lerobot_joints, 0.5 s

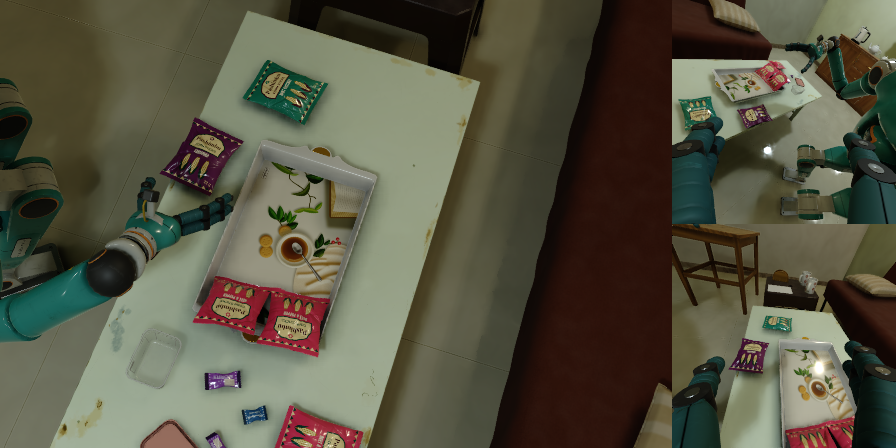R joints 10 37 65 127 -78 83 -141, 388 -416 289, 70 54 -47, 67 -72 19, 126, tips 0 -75 146, 12 74 147, -12 74 147. L joints 74 54 -1 114 -65 88 -100, 459 93 391, -16 -86 -49, -93 -4 37, 126, tips 0 75 145, 12 -74 147, -12 -74 147. Torso joints 210. Camera 248 -1094 1704, 22 34 -91, 89 -44 6
{"right_j1.pos": 10.0, "right_j2.pos": 36.8, "right_j3.pos": 64.5, "right_j4.pos": 127.1, "right_j5.pos": -78.3, "right_j6.pos": 83.1, "right_j7.pos": -140.6, "right_grip.pos": 100, "right_thumb_x.pos": 0.0, "right_thumb_y.pos": -74.9, "right_thumb_z.pos": 145.6, "right_index_x.pos": 11.5, "right_index_y.pos": 73.6, "right_index_z.pos": 146.7, "right_middle_x.pos": -11.5, "right_middle_y.pos": 73.6, "right_middle_z.pos": 146.7, "left_j1.pos": 74.0, "left_j2.pos": 54.5, "left_j3.pos": -0.9, "left_j4.pos": 113.5, "left_j5.pos": -65.0, "left_j6.pos": 87.9, "left_j7.pos": -100.0, "left_grip.pos": 100, "left_thumb_x.pos": 0.0, "left_thumb_y.pos": 75.2, "left_thumb_z.pos": 145.4, "left_index_x.pos": 11.5, "left_index_y.pos": -74.1, "left_index_z.pos": 146.5, "left_middle_x.pos": -11.5, "left_middle_y.pos": -74.1, "left_middle_z.pos": 146.5, "t1.pos": 209.5}

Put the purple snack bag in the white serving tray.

{"right_j1.pos": 16.8, "right_j2.pos": 26.7, "right_j3.pos": 42.9, "right_j4.pos": 125.0, "right_j5.pos": -92.3, "right_j6.pos": 75.7, "right_j7.pos": -142.5, "right_grip.pos": 100, "right_thumb_x.pos": 0.0, "right_thumb_y.pos": -74.9, "right_thumb_z.pos": 145.6, "right_index_x.pos": 11.5, "right_index_y.pos": 73.6, "right_index_z.pos": 146.8, "right_middle_x.pos": -11.5, "right_middle_y.pos": 73.6, "right_middle_z.pos": 146.8, "left_j1.pos": 73.9, "left_j2.pos": 54.4, "left_j3.pos": -0.9, "left_j4.pos": 113.5, "left_j5.pos": -65.0, "left_j6.pos": 87.9, "left_j7.pos": -100.0, "left_grip.pos": 100, "left_thumb_x.pos": 0.0, "left_thumb_y.pos": 75.2, "left_thumb_z.pos": 145.4, "left_index_x.pos": 11.5, "left_index_y.pos": -74.1, "left_index_z.pos": 146.5, "left_middle_x.pos": -11.5, "left_middle_y.pos": -74.1, "left_middle_z.pos": 146.5, "t1.pos": 209.8}
